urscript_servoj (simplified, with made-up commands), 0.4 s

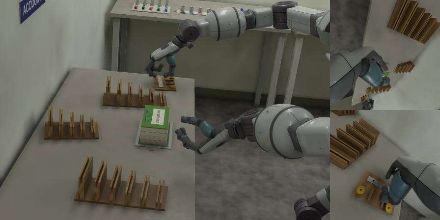R joints 93 75 -76 90 77 -42 10, 763 -549 32, 0 0 -100, 99 14 0, 15, tips 24 33 133, 26 83 135, 9 54 93. L joints 125 69 -124 136 1 -37 -103, 655 164 150, 80 -59 12, -18 -5 98, 22, tips 21 -37 153, 30 -80 155, 6 -79 155. Torso joints 409. Base. Camera 710 1671 907, 1 -91 -42, -100 -5 8
right: servoj([1.6190, 1.3014, -1.3178, 1.5642, 1.3464, -0.7376, 0.1775])
right: rq_move(222)
right: set_thumb([0.024, 0.033, 0.133])
right: set_index([0.026, 0.083, 0.135])
right: set_middle([0.009, 0.054, 0.093])
left: servoj([2.1774, 1.1963, -2.1714, 2.3767, 0.0106, -0.6478, -1.8029])
left: rq_move(207)
left: set_thumb([0.021, -0.037, 0.153])
left: set_index([0.030, -0.080, 0.155])
left: set_middle([0.006, -0.079, 0.155])
set_torso([0.409])
set_base([0.000, 0.000, 0.0000])

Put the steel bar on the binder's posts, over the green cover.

right: servoj([1.5785, 1.2816, -1.3233, 1.5331, 1.3461, -0.6949, 0.1682])
right: set_index([0.026, 0.084, 0.135])
set_base([0.000, 0.000, -0.0003])
